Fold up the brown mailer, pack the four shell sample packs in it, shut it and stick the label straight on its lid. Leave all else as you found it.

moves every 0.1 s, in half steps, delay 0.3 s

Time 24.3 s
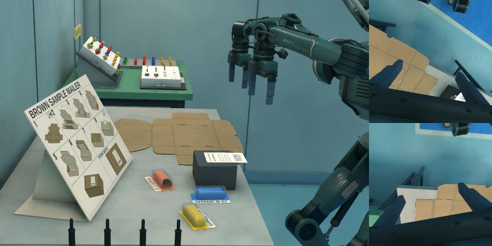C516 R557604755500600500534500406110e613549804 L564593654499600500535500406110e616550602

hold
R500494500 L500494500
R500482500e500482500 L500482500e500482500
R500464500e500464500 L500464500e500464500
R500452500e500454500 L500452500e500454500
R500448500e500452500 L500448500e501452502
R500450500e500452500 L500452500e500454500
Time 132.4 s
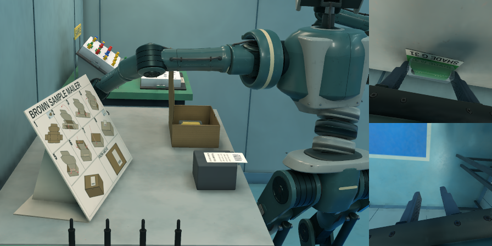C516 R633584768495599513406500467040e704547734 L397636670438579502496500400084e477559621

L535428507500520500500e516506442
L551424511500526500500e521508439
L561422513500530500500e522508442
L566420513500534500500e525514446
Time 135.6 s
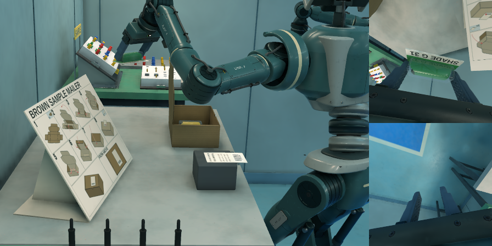C516 R612584777492599511418500443040e691547761 L458562646454579541434500425084e513564574

B507469579
B507468583
B506468583
B507467583
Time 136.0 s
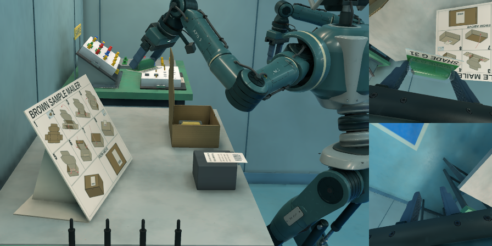C516 R592584781490599509433500426040e673547782 L472562618446579529452500412084e540564561

B507468582
B507468582
B506469580
B506470578
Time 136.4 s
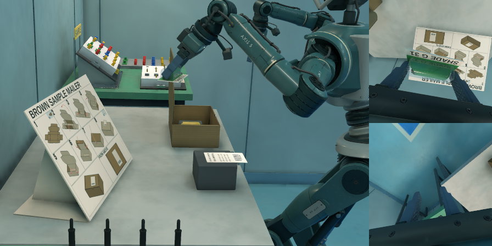C516 R569584779488599506454500411040e647547801 L494562591440579515476500403084e575564553

B506472574
B506473570
B505474565
B505476561
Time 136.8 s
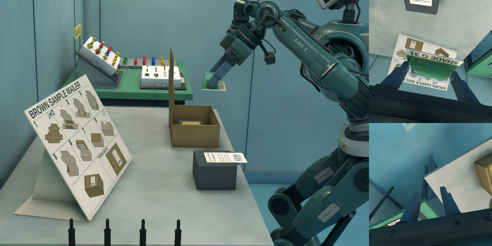C516 R549584772487599503476500403040e619547812 L521562572438579500500500400084e608564554

B504479554
B503481548
B503484541
B502487534
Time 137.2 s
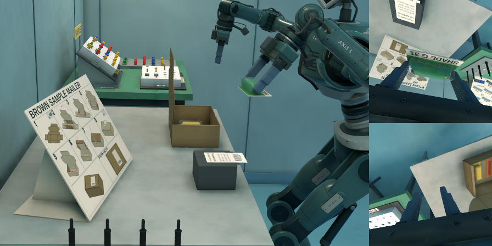C516 R534584763487599501495500400040e594547816 L545562561440579488519500402084e635564561

B502490527
B501492519
B501495511
hold
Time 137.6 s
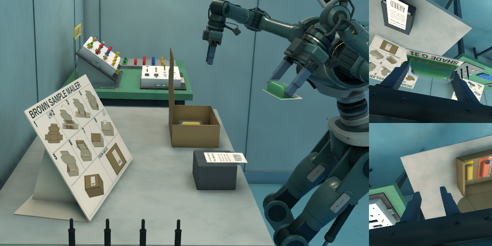C516 R526584756487599499507500400040e578547816 L561562557441579481531500405084e652564568

hold
hold
hold
L484514540500502500500
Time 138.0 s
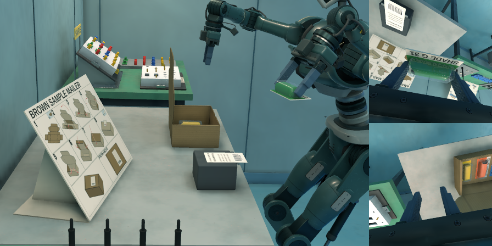C516 R524584755487599499510500401040e573547815 L564562557442579480533500406084e656564571

L467528577500504500500
L461534593500506500500
L463534593502506499500
L463532593502506499500
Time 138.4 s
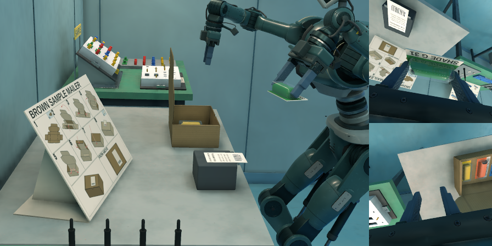C516 R524584755486599499510500400040e573547815 L562564562442579480532500405084e656564571

L462532591500506500500
L463534593500506500500
L462534591500506500500
L462532591502506499500
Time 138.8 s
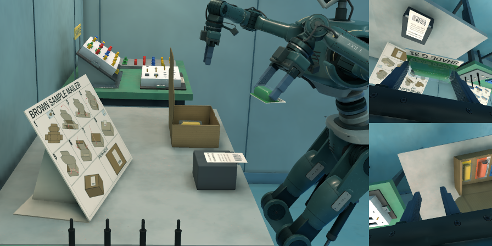C516 R524584755486599499510500400040e573547816 L553571582441579482529500404084e651560569

L462532591502506499500
L462532591501506502500
L462532591501506502500e412476511
L462532591500506500500e405472517
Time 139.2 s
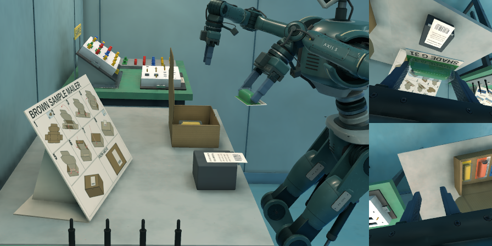C516 R524584755486599499510500400040e573547815 L545578602441579485525500403084e638556568

L462530591500506500500
L464534590500506500500
L462534591500506500500
L462532591502506499500
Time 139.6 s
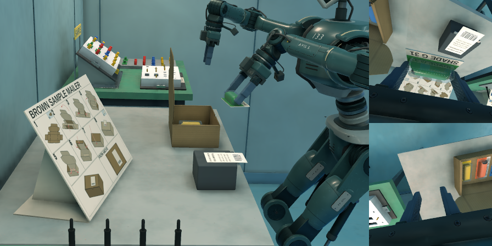C516 R524584755486599499510500400040e573547815 L536585622440579487521499402084e618550570

L462532591502506499500e411494553
L462532591501506502500
L462530591501506502500
L462532591500506500500
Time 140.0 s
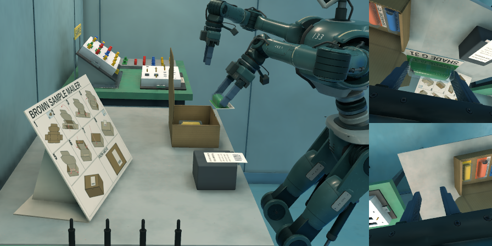C516 R524584755486599499510500400040e573547815 L528593642440579489517500401084e596549579

L462532591500506500500e431510574
L462532591500506500500e438510579
L462532591500506500500e446516577
L462532591502506499500e454520576
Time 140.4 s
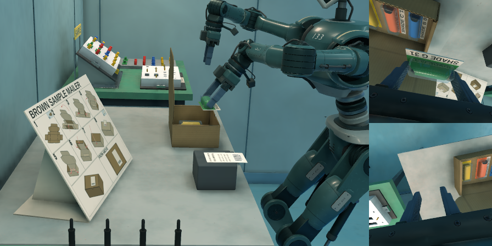C516 R524584755486599499510500400040e573547815 L519600662439579492513499401084e578550593

L464528584502506501500e463518572
L479518551
L492504517
hold
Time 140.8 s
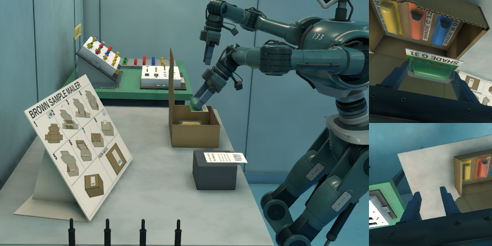C516 R524584755487599499510500400040e573547815 L511607681439579494509500400084e565553611

hold
L500500500
hold
L499518498
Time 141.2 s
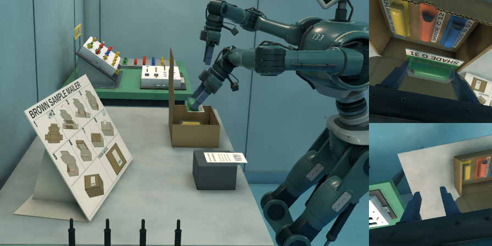C516 R524584755486599499510500401040e573547815 L509608686439579495508500400084e562554617

L497550497
L495568497
L496562499
L500552500e501522502
L502548499e500520506
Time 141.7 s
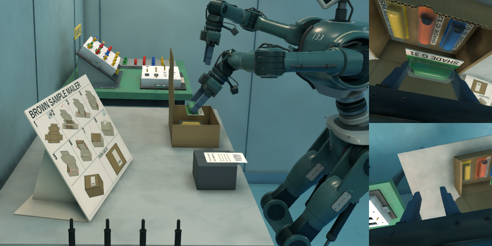C516 R524584755486599499510500401040e573547815 L509613685439579495508500400084e562557617

L502536499e500518506
L501518502e501512502
hold
hold
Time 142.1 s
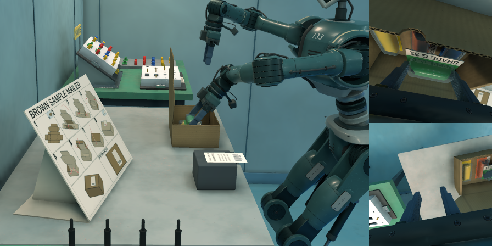C516 R524584755486599499510500400040e573546816 L508625685439579495508500400084e562563618

hold
hold
hold
L499498498
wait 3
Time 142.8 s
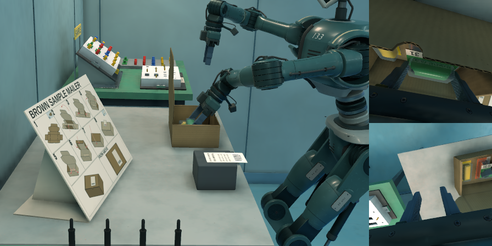C516 R524584755486599499510500400040e573546816 L508628685439579495508500400084e562565619

R486504493494492510504 L500500500500500500515
R472508487489482522509 L500494500
R465510485488478524500 L502460501
R465510485488480524504 L508422500e500456492
